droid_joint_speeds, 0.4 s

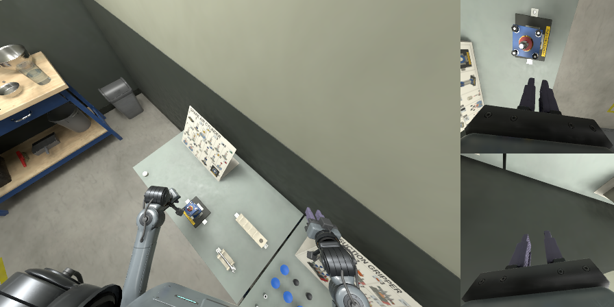R joints -38 12 11 136 -21 -51 26, 363 -300 314, 71 0 -71, 0 100 0, 30. L joints -29 -5 13 124 -4 -92 48, 261 316 201, 3 5 -100, -84 54 0, 14. Torso joints 700. Base. Head 15 64. Camera 220 16 992, 42 11 -90, 26 -97 0

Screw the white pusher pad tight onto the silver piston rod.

[0.00, 0.00, 0.00, 0.00, 0.00, 0.00, 0.00, 0.68, 0.48, 0.09, 0.39, -0.34, -0.08, 0.02, -0.41, 0.41, 0.000, 0.000, 0.000, 0.000, 0.00, 0.00]
